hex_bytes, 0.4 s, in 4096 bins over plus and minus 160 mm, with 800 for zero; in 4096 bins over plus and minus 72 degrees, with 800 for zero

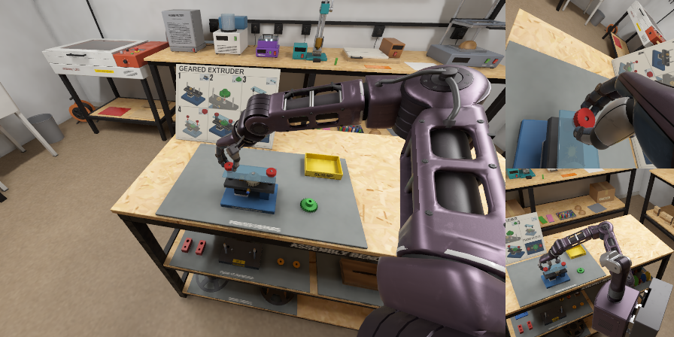R -64 362 417, 0 100 0, -75 1 66, 21, tips 13 23 104, 20 57 105, 5 57 105, -8 34 48, -18 34 44. Base. Head -24 42. Camera 492, 0 67 74, 100 0 0

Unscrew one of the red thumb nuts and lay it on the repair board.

8048007F48017F43E5EC480D88C7BF7F57BF7E58007CF7EB8038127EF7F88147EE800800800800800
